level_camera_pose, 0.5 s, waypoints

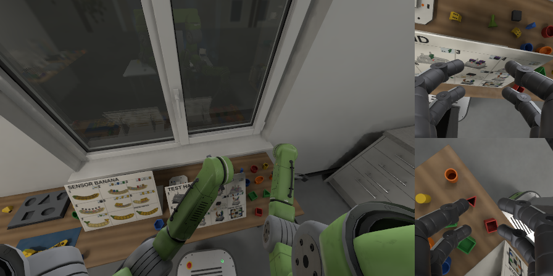R 388 692 279, 25 92 -31, -44 -18 -88, 32, tips 18 -24 147, 18 24 147, -18 25 146, -18 -24 147. L 50 585 292, 8 94 34, 93 -20 31, 47, tips 19 32 147, 18 -31 147, -18 -31 147, -18 32 147. Base. Camera 924, 0 72 69, 100 0 0
R597673320525592469456482412032t500500500i500500500m500500500r500500500 L513646323508594534593480531047t500500500i500500500m500500500r500500500 B500500500

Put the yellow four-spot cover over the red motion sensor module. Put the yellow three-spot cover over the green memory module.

R598674322524592469457481412032r500500499 L514647325508594534593481531046 B589427501
